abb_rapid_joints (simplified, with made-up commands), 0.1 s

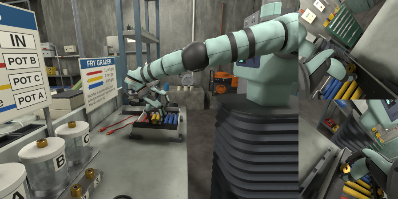R joints 75 35 -81 66 155 -110 -83, 444 -123 961, -1 1 -100, -94 35 1, 34, tips 13 16 104, 17 63 105, 4 63 105. L joints 83 12 -89 38 159 -137 -110, 477 82 958, 0 0 -100, 92 -39 0, 34, tips 12 -16 104, 18 -62 106, 3 -62 106. Torso joints 348. Base. Camera 460 731 1229, 6 -96 -26, -100 -5 -4
T_ROB_R: MoveAbsJ [74.7,35.4,-81.1,66.1,155.2,-110.2,-83.0], v10, fine, tool0;
T_ROB_R: g_MoveTo 34.1;
T_ROB_R: Set_thumb [12.6,16.0,104.3];
T_ROB_R: Set_index [17.3,62.9,105.0];
T_ROB_R: Set_middle [3.7,62.5,105.3];
T_ROB_L: MoveAbsJ [82.7,12.1,-89.0,38.3,158.7,-136.7,-109.7], v10, fine, tool0;
T_ROB_L: g_MoveTo 33.5;
T_ROB_L: Set_thumb [12.2,-15.8,104.5];
T_ROB_L: Set_index [17.8,-62.3,105.9];
T_ROB_L: Set_middle [3.1,-61.6,105.5];
Set_torso [347.7];
Set_base [0.0,0.0,0.0];

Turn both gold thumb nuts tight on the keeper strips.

T_ROB_R: MoveAbsJ [77.7,28.5,-83.8,62.1,156.1,-127.6,-94.7], v300, fine, tool0;
T_ROB_R: g_MoveTo 33.6;
T_ROB_R: Set_thumb [12.7,15.4,104.8];
T_ROB_R: Set_index [17.2,62.9,105.0];
T_ROB_R: Set_middle [3.7,62.9,105.3];
T_ROB_L: MoveAbsJ [77.6,17.1,-77.6,40.7,156.6,-130.3,-90.6], v500, fine, tool0;
T_ROB_L: Set_thumb [12.2,-15.7,104.5];
T_ROB_L: Set_index [17.8,-62.1,105.9];
T_ROB_L: Set_middle [3.1,-62.0,105.5];
Set_torso [349.0];
Set_base [0.0,-0.1,0.0];
